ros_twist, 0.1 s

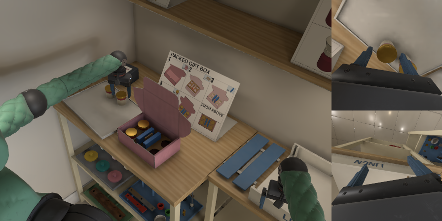R 598 -673 136, 0 0 -100, -1 100 0, 110. L 1074 180 69, 0 0 -100, -11 99 0, 77. Base. Camera -239 -563 1225, 71 27 -65, 36 -93 0

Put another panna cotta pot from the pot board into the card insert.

right_twist: {linear: {x: -0.002, y: 0.003, z: 0.003}, angular: {x: 0.00, y: 0.00, z: 0.00}}
right_gripper: {position: 0.110}
left_twist: {linear: {x: 0.005, y: -0.002, z: -0.002}, angular: {x: 0.00, y: 0.00, z: 0.00}}
left_gripper: {position: 0.077}
cmd_vel: {linear: {x: 0.000, y: 0.000}, angular: {z: 0.00}}
